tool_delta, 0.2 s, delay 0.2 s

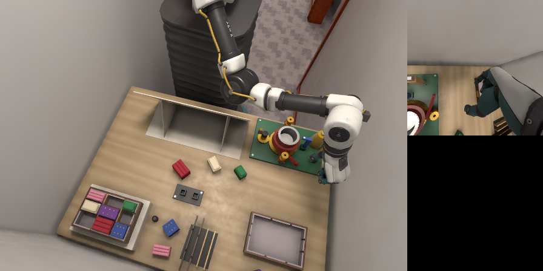R 355 721 234, -20 96 18, 55 26 -79, 39, tips 16 9 124, 15 83 125, 7 43 75, -10 40 66, -21 39 59. Base. Camera 953, 0 90 44, 100 1 0

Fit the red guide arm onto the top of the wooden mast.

R466506513504492466487t500511500i500492500m500500500r500500500l500500499 B500500500
